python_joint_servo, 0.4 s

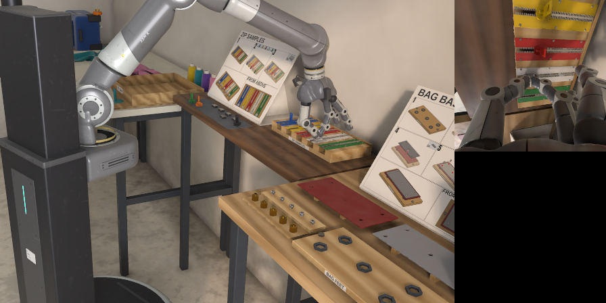R joints 37 32 -7 82 -8 65 -43, 570 -432 915, 19 -8 -98, 91 -37 20, 0, tips 0 -10 175, 30 95 176, 0 8 178, -30 95 177. Torso joints 620. Camera -727 -1152 1406, 72 59 -37, 65 -76 5
arm.servo_j([0.644, 0.566, -0.126, 1.431, -0.135, 1.127, -0.750])
arm.gripper.move(0.000)
arm.move_thumb(0.000, -0.010, 0.175)
arm.move_index(0.030, 0.095, 0.176)
arm.move_middle(0.000, 0.008, 0.178)
arm.move_ring(-0.030, 0.095, 0.177)
torso.move(0.620)

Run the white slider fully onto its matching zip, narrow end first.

arm.servo_j([0.638, 0.620, -0.126, 1.341, -0.147, 1.168, -0.747])
arm.move_thumb(0.000, 0.007, 0.166)
arm.move_middle(0.000, -0.027, 0.156)
arm.move_ring(-0.030, 0.094, 0.177)
